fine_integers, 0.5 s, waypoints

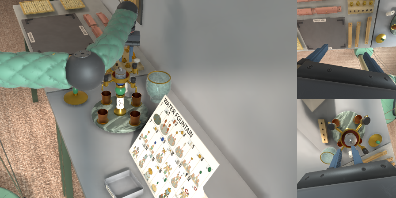R 752 88 298, -2 -1 -100, -100 6 2, 31. L 518 636 477, 0 0 -100, 0 -100 0, 110. Base. Camera 631 -1426 1185, 12 80 -58, 99 -11 5
75231,8800,29844,21450,-22720,-101,3063,51791,63587,47722,31409,-2,-18,11000,0,0,0

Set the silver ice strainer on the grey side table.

73265,7848,25793,19511,-24588,49,0,51863,63607,47712,31405,-2,-29,11000,-3,10,1
